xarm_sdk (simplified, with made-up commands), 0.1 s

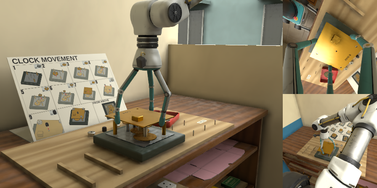R 521 4 98, 1 0 -100, 100 -1 1, 137, tips 0 -55 200, 72 43 201, -74 44 201. Base. Camera 31 577 320, 65 -73 -20, -75 -67 0
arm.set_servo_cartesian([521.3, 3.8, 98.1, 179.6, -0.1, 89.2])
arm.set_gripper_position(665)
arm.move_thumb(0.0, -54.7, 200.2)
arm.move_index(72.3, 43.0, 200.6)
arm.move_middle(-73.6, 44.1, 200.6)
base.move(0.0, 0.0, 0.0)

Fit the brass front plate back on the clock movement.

arm.set_servo_cartesian([521.1, 4.4, 94.5, 179.3, -0.2, 89.2])
arm.set_gripper_position(592)
arm.move_thumb(-1.0, -48.8, 200.1)
arm.move_index(33.6, 33.9, 203.6)
arm.move_middle(-32.7, 35.8, 204.6)
base.move(0.1, -0.1, 0.0)
